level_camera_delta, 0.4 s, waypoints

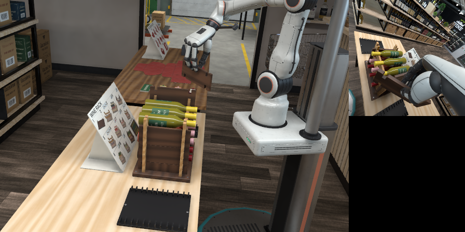R 139 493 1677, -3 100 -1, -82 -3 -57, 5, tips 21 52 176, 33 79 179, 7 79 177, -15 60 80, -31 59 73. Base. Camera 897, 3 41 91, 100 -6 0

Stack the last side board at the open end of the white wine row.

R462470395497466501495t505540482i496478491m500482490r500500500l501499501
